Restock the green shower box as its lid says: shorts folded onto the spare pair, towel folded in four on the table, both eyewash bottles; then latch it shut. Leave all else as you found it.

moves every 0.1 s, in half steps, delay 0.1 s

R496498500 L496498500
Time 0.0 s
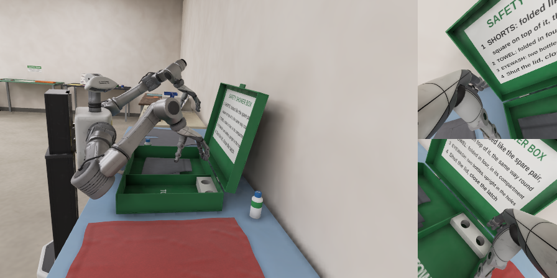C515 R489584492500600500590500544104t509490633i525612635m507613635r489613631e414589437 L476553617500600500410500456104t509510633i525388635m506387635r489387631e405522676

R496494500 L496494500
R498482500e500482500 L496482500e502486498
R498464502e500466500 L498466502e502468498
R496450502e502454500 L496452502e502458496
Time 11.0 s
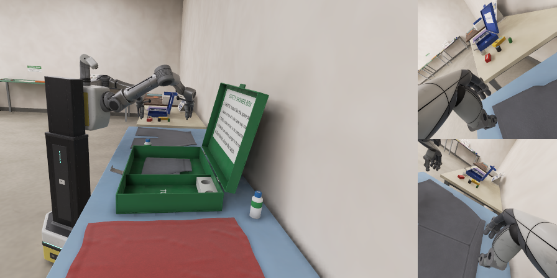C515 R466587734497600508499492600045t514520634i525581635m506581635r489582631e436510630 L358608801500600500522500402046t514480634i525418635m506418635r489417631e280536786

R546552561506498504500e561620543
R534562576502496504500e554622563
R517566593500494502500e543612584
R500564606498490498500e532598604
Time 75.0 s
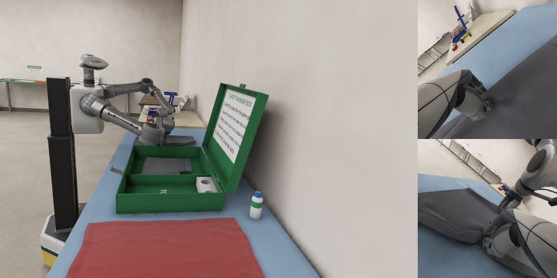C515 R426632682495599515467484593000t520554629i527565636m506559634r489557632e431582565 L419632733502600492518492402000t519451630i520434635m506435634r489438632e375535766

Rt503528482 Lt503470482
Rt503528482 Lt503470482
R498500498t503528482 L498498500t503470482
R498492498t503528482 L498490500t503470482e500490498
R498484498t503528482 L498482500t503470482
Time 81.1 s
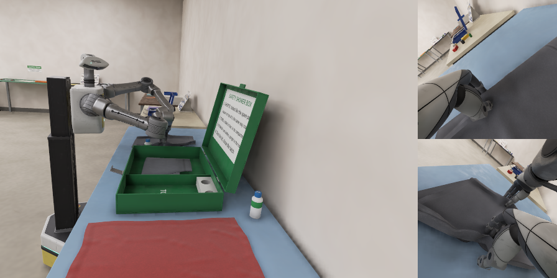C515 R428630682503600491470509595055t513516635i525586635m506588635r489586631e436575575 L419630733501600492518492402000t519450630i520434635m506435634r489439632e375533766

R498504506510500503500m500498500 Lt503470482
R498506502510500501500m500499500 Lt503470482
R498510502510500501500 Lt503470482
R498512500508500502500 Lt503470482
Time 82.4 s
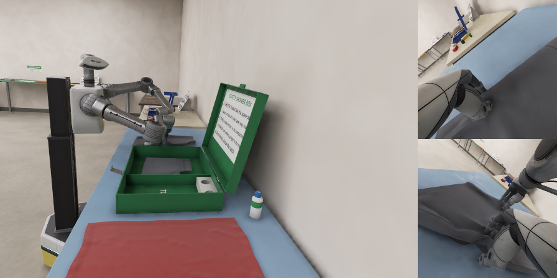C515 R428632684499600504470496595045t514521634i525582635m506583635r489582631e434580572 L419630733501600492518492402000t519450630i520434635m506435634r489439632e375533766

R496506504t500501500i500499500r500497500 Lt503470482
R496506504t501514498i499494499m500498500r500495500 Lt503470482
R494508506t503527493i499487497m500494499r500495500 Lt503470482
R494506506t502527492i499485497m500493499r500496500 Lt503470482
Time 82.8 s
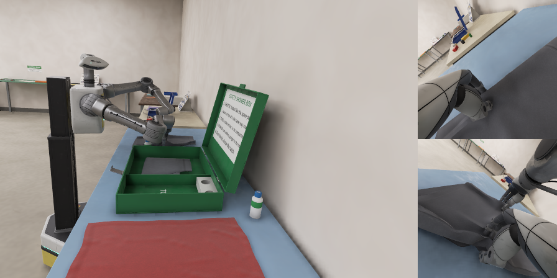C515 R428632685499600504470496595037t515526634i525578635m506579635r489579631e434580573 L419630733501600492518492402000t519450630i520434635m506435634r489439632e375533766

R496506504t499493502i500502501m500501501r500498500 Lt503470482
R496504504t497486505i501504502m500500502r500496500 Lt503470482
R496504504500500500500i501504502m500498502 Lt503470482
R496506504 Lt503470482
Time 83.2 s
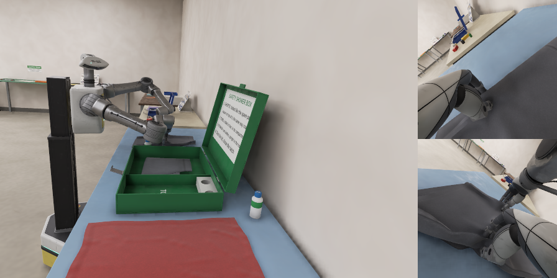C515 R427632687499600504470496595022t516534633i524570634m506573634r489573631e434581574 L419630733501600492518492402000t519450630i520434635m506435634r489439632e375533766

Rt500505499i500499500m500501500r500497500 Lt503470482
Rt501516496i499494499m500498499r500496500 Lt503470482
Rt501517495 Lt503470482
Rt500508497i500497499m500499500 Lt503470482
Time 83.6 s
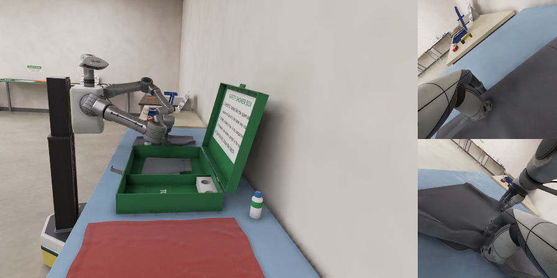C515 R427632687499600504470496595011t517541632i524567634m506570634r489569631e434581574 L419630733501600492518492402000t519450630i520434635m506435634r489439632e375533766

Rt499499501i500500501m500500501r500498500 Lt503470482
Rt498494502i500501501m500501501 Lt503470482
Rt498495502i500502501 Lt503470482
Rt499496502r500499500 Lt503470482
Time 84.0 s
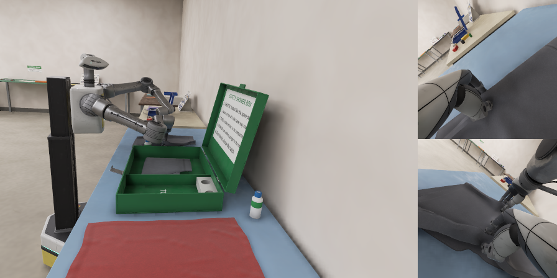C515 R427632687499600504470495595009t517542632i524566634m506569634r489567631e434581574 L419630733501600492518492402000t519450630i520434635m506435634r489439632e375533766

Rt499496502m500501501 Lt503470482
Ri501503501 Lt503470482
Rt499496501r500499500 Lt503470482
Lt503470482
Lt503470482
R498504500496500500500t499495501r500501500 Lt503470482
R498500500496500498500t499494501m500500501r500502500 Lt503470482
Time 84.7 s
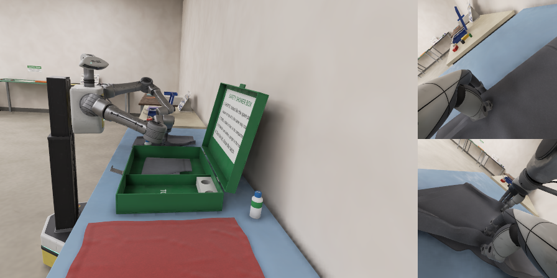C515 R427632687499600504470495595012t517540633i525566634m506570634r489565631e434581574 L419630733501600492518492402000t519450630i520434635m506435634r489439632e375533766

R498498500496500498500t498490501i500506501m500503501r500507500 Lt503470482
R498496500494500498500t499494501i500503501m500500501r500504500 Lt503470482
R498496502t499493500i500506501m500504501r500506500 Lt503470482
Rt500499500i500504501m500502501r500501500 Lt503470482
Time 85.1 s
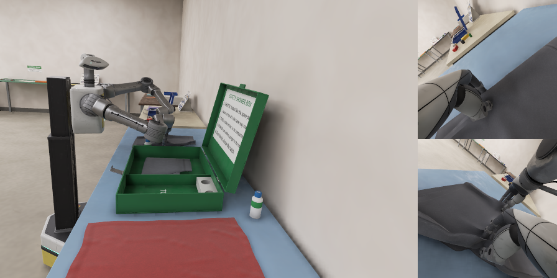C515 R427631687500600501470499595023t515531634i525569635m506571635r489571631e435580576 L419630733501600492518492402000t519450630i520434635m506435634r489439632e375533766

R498498502t499496500i500507501m500506501r500504500 Lt503470482
R496498502502500500500t500499500i500504500m500503500r500501500 Lt503470482
R496500502t499496500i500507500m500506500r500504500 Lt503470482
R498502500504500500500t499495500i500509500m500508500r500505500 Lt503470482
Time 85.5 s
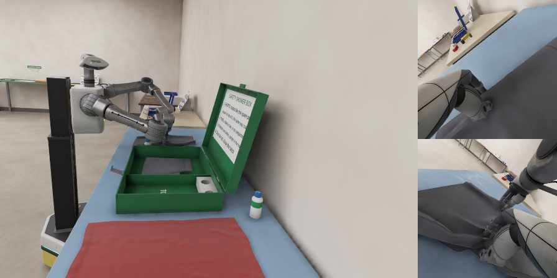C515 R427631688500600501470499595030t515528634i525575636m506574635r489574631e435580576 L419630733501600492518492402000t519450630i520434635m506435634r489439632e375533766

R498506500506500502500m500508500 Lt503470482
R498510500i501506500m501506500 Lt503470482
R498508500502500502500i501503500 Lt503470482
Ri501502500 Lt503470482
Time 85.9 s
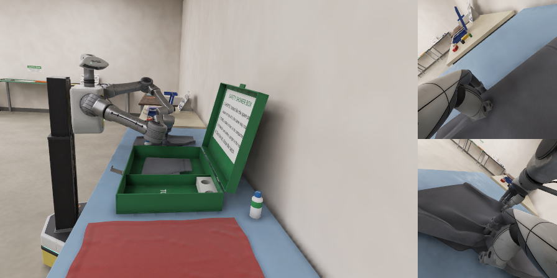C515 R427632688499600504470495595041t514524634i525582635m506581635r489579631e434581575 L419630733501600492518492402000t519450630i520434635m506435634r489439632e375533766

R498506500500500500500t500499500i500501500m500502501 Lt503470482
Ri500499500m500501501 Lt503470482
Ri500502500m499503501r500499500 Lt503470482
R498506500502500500500t500502500i500497500m500498500r500498500 Lt503470482
R498506502i500496500m500496500 Lt503470482
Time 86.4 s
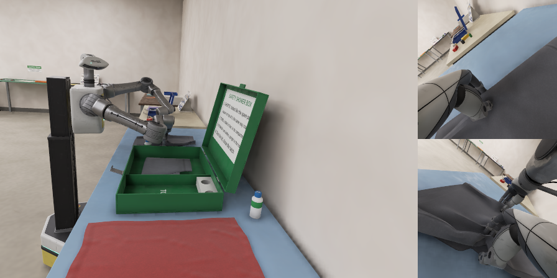C515 R427632688499600505470495595043t514523634i525582635m507581635r489579631e434581575 L419630733501600492518492402000t519450630i520434635m506435634r489439632e375533766

R498506504504500502500t501504500r500497500 Lt503470482
R496508504504500502500i500496500m500496500 Lt503470482
R496508504504500502500i500496500m500496500r500497500 Lt503470482
R496508504506500502500t500501500i500496500r500497500 Lt503470482
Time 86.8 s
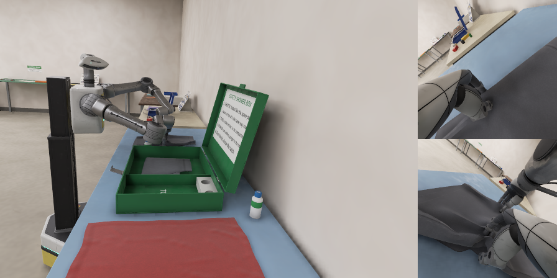C515 R427632689498600507470493595039t514523634i525578635m507577635r489575631e434582574 L419630733501600492518492402000t519450630i520434635m506435634r489439632e375533766

R496508504506500502500i500496500m500496501r500497500 Lt503470482
R496510506506500504500t500501500i500496500m500496501r500497500 Lt503470482
R496510506506500504500t500501500i500496500m500496500r500497500 Lt503470482
R496510506506500502500i500496500m500496500 Lt503470482
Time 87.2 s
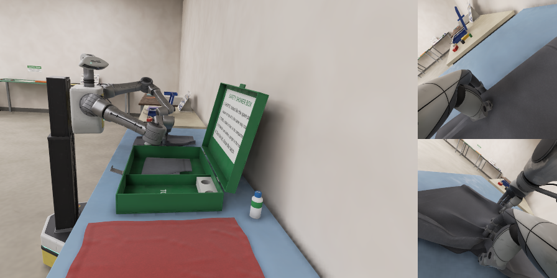C515 R427631689498600510471490595036t514521634i525574635m507573635r489572631e433583574 L419630733501600492518492402000t519450630i520434635m506435634r489439632e375533766

R496512504506500502500t501516498i499495499m500497499r500496500 Lt503470482
Rt503534491i498486495m499493497 Lt503470482
Rt506549482i497479491m499488495r500497500 Lt503470482
Rt504538483i498481492m499488495r500496500 Lt503470482
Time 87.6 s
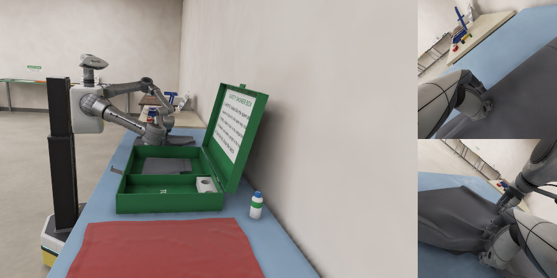C515 R426632690496599512471488595019t515531633i524565634m507567634r489568631e433584574 L419630733501600492518492402000t519450630i520434635m506435634r489439632e375533766

Rt501522490i499487495m500490497r500496500 Lt503470482
Rt501517493i499488497m500493499r500495500 Lt503470482
R498502500t500512496i499490498m500495500r500496500 Lt503470482
Rt500509497i499491498r500495500 Lt503470482
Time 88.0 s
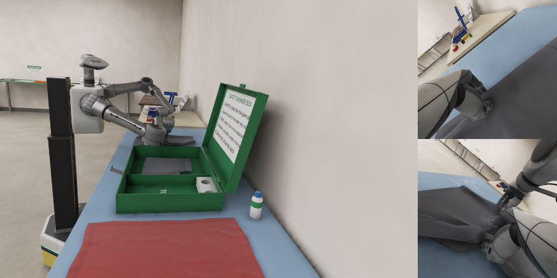C515 R426632690496599513471486595000t518545629i524560633m506561633r489563631e433585573 L419630733501600492518492402000t519450630i520434635m506435634r489439632e375533766

Rt499504500i499494499m500496500r500496500 Lt503470482
Rt499501501i499497500r500496500 Lt503470482
Rt499501501m500497500r500498500 Lt503470482
R498506498500500500500t499499501i500501500m500501500r500502500 Lt503470482
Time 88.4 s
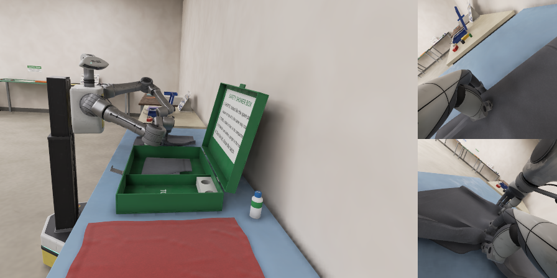C515 R426632691496599514471486595001t518543631i524559634m506560634r489558631e433585573 L419630733501600492518492402000t519450630i520434635m506435634r489439632e375533766

Rt499497502i501503501m500503501r500506500 Lt503470482
R500506500502500500500t499496502i501504501m501504501r500507500 Lt503470482
Ri500501501m501500501r500502500 Lt503470482
R498506500502500502500t499499500m500500501r500498500 Lt503470482
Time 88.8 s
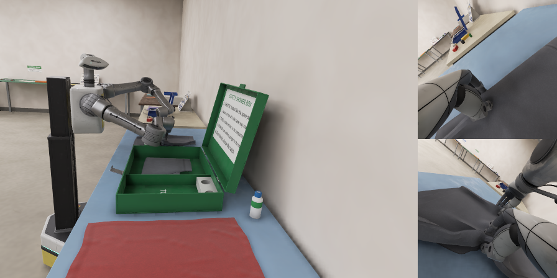C515 R426632691496599515471485594004t517541633i525561635m506562635r489562631e432585573 L419630733501600492518492402000t519450630i520434635m506435634r489439632e375533766

Rt501512496i499493498m500496499r500494500 Lt503470482
R498508502t503527488i498484493m499492496 Lt503470482
R496506502502500500500t505538479i496478489m499488494 Lt503470482
Rt505537479i496478489 Lt503470482
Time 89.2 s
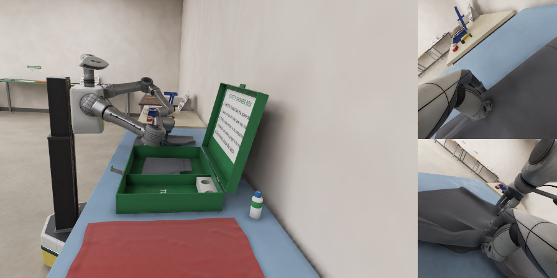C515 R426632691495599516471483594000t518544632i525559635m506561634r489558632e432585573 L419630733501600492518492402000t519450630i520434635m506435634r489439632e375533766

Rt505536479m500489495r500499500 Lt503470482
R498506500t505536479m500488495r500498500 Lt503470482
Rt505536479i495477489 Lt503470482
Rt505536479 Lt503470482
Rt505536478i495475488m500488494r500498500 Lt503470482
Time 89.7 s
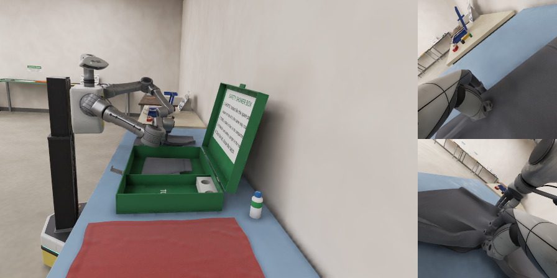C515 R426632691495598517471482594000t518547632i525560635m505559634r489556632e432586572 L419630733501600492518492402000t519450630i520434635m506435634r489439632e375533766

Rt505536478 Lt503470482
R498506500498500500500t505537478m500488494 Lt503470482
Rt505537478 Lt503470482
R498504498t505537478 L498498500t503470482
R498498498t505537478 L498492500t503470482
R500490496498500500500t505537478 L498484500t503470482
R500480494496500498500t505537478 L498480500t503470482
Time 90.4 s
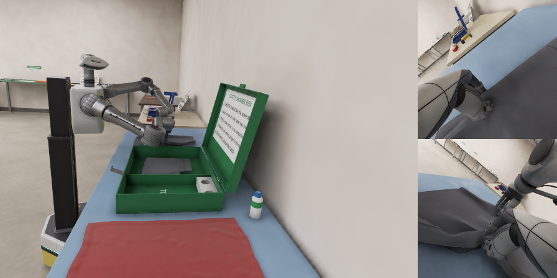C515 R426632691495598517471482594000t518547632i525560635m505558634r489554632e432585572 L419630733501600492518492402000t519450630i520434635m506435634r489439632e375533766

R500472494496500498500t505537478m501489495e510472503 L498476500t503470482
R498466494496500498500t505537478i495474487r500499500 L498472498t503470482
R500466494496500498500t505537478 L498470500t503470482
R500466492496500498500t505537477m499489494 L498472500t503470482
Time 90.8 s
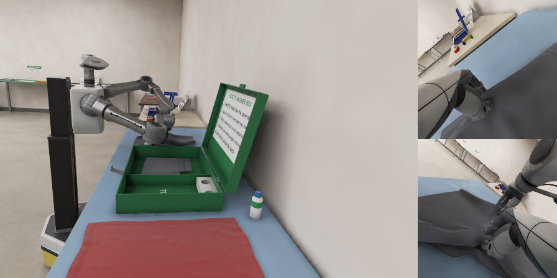C515 R426627690496599514471485594000t518547632i525560635m507556634r489554632e434580572 L419625733502600492518492402000t519450630i520434635m506435634r489439632e373530766

R500466492496500500500t505537477 L498472500t503470482
R500468494496500500500t505537477 L498474500t503470482
R500474494t505537477 L498476500t503470482
R500478496498500498500t505537477 L498480500t503470482
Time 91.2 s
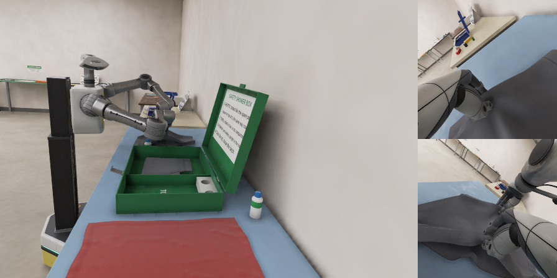C515 R427620688496599511471488595000t518547632i525560635m508557634r489553632e435575571 L419619733502600492518492402000t519450630i520434635m506435634r489439632e372527767

R498484496t505537477 L498486500t503470482
R498490498498500500500t505537477 Lt503470482
Rt505537477 Lt503470482
Rt505537477 Lt503470482
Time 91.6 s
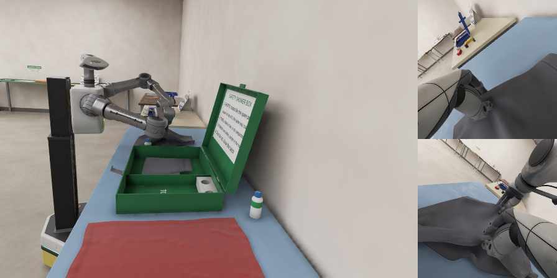C515 R427617687497599510471489595000t518547632i525560635m508557634r489553632e435573571 L419617733501600492518492402000t519450630i520434635m506435634r489439632e371525767

Rt505537477 Lt503470482
Rt505537477 Lt503470482
R496504504t505537477 Lt503470482
R495518512496500498500t505537477 Lt503470482
R495530516494500496500t505537477 Lt503470482
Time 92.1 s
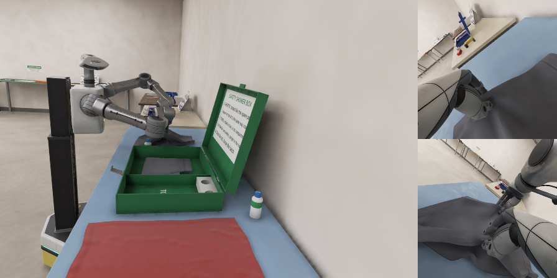C515 R427617687497599510471489595000t518547632i525560635m508557634r489553632e435573572 L419617733501600492518492402000t519450630i520434635m506435634r489439632e371525767

R495532518494500496500t505537477 Lt503470482
R493530518494500498500t505537477 Lt503470482
R493528518494500498500t505537477 Lt503470482
R495524514496500498500t505537477 Lt503470482
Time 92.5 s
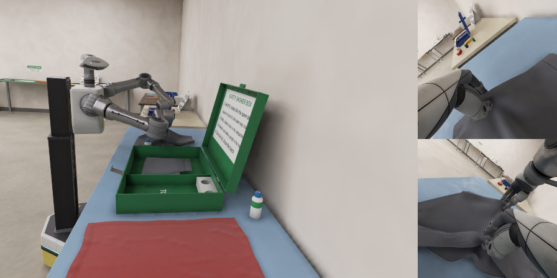C515 R426624691498600505470495595000t518547632i525560635m508557634r489553632e436576578 L419617733501600492518492402000t519450630i520434635m506435634r489439632e371525767

R497518512496500496500t505537477 Lt503470482
R496514508494500496500t505536479i495475488m498489495 Lt503470482
R496506506t502523489i496483493m498494497r500502500 Lt503470482
R496502502498500498500t500503499i499495498m499501500r500507500 Lt503470482
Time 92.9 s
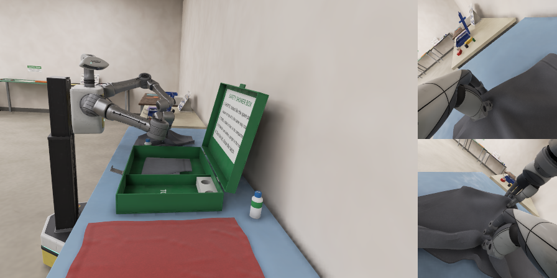C515 R426629694500600501470499595000t518547632i525560635m507557634r489553632e437578582 L419617733501600492518492402000t519450630i520434635m506435634r489439632e371525767

Rt499492502i500502500m500505501r500509500 Lt503470482
Rt498491502m501506501r500508500 Lt503470482
Rt498491502i500502500m501505501 Lt503470482
Rt499496501i500501500m500502500 Lt503470482
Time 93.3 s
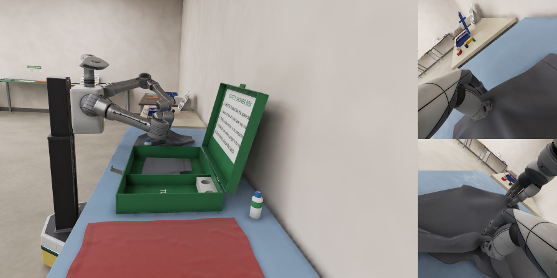C515 R426629694500600500470500595004t517541634i525561635m506561635r489561631e437578583 L419617733501600492518492402000t519450630i520434635m506435634r489439632e371525767

R498498500t500501500 Lt503470482
Rt500499500i500502500m500502500r500502500 Lt503470482
Lt503470482
Lt503470482
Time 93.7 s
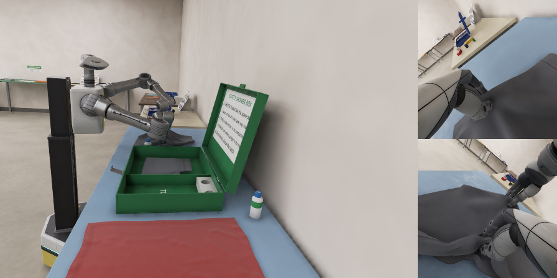C515 R426629694500600500470500595010t516537635i525563635m506564635r489564631e437578583 L419617733501600492518492402000t519450630i520434635m506435634r489439632e371525767

Ri500501500r500501500 Lt503470482
Rt500499500i500502500m500502500r500502500 Lt503470482
Rt500498500i500503500m500503500r500503500 Lt503470482
Lt503470482
Lt503470482
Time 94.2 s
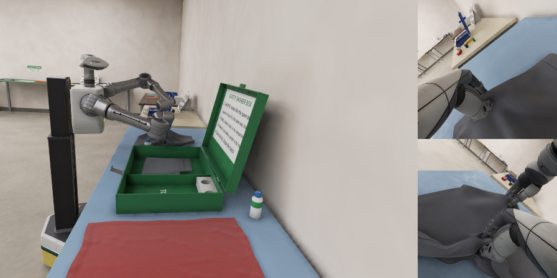C515 R426629694500600500470500595016t516535635i525566635m507567635r489567631e437578583 L419617733501600492518492402000t519450630i520434635m506435634r489439632e371525767

Lt503470482
Lt503470482
Rt500498499i500502500m500501500r500502500 Lt503470482
R498496500t500497499i500503500m500502500r500503500 Lt503470482
Lt503470482
Lt503470482
Rt500498500i500502500m500503500r500502500 Lt503470482
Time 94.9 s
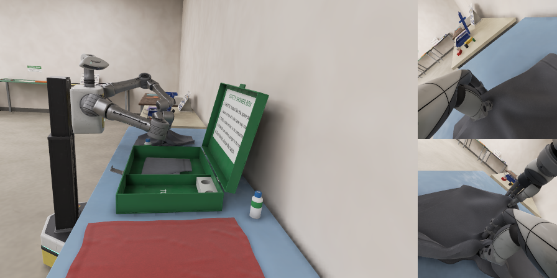C515 R426629694500600500470500595022t515531634i525570635m507569635r489570631e437578583 L419617733501600492518492402000t519450630i520434635m506435634r489439632e371525767

Rt500498500i500503500m500503500r500503500 Lt503470482
Ri500502500 Lt503470482
Lt503470482
R498496498t499497500i500502500m500503500r500502500 Lt503470482
R498494498500502500500i500503500r500502500 Lt503470482
